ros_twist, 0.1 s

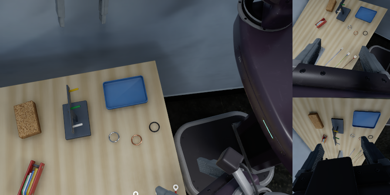R 478 -321 291, 26 33 -91, -95 -6 -29, 94. L 352 126 360, 48 -48 -73, -88 -32 -36, 94. Camera 425 156 887, -8 -36 -93, -97 25 -1

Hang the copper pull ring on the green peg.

right_twist: {linear: {x: -0.047, y: 0.121, z: -0.058}, angular: {x: -0.45, y: -0.17, z: 0.56}}
right_gripper: {position: 0.094}
left_twist: {linear: {x: 0.000, y: 0.000, z: 0.000}, angular: {x: 0.00, y: 0.00, z: 0.00}}
left_gripper: {position: 0.094}
